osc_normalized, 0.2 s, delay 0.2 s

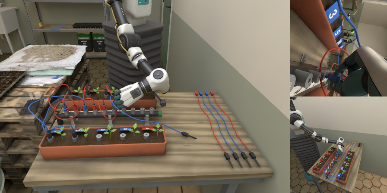R 397 -489 105, -80 -28 -54, 31 -95 4, 1, tips 17 35 124, 17 58 126, 6 45 63, -10 43 56, -22 42 51. Base. Camera 978 -890 586, -60 60 -53, 70 71 1

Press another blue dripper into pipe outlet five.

[-0.008, 0.004, -0.031, -0.001, 0.001, 0.091, 1.00, 0.010, 0.021, -0.002, -0.001, -0.023, -0.007, 0.000, 0.000, 0.000, 0.000, 0.000, 0.000, 0.000, 0.000, 0.000, 0.000, 0.000, 0.000]
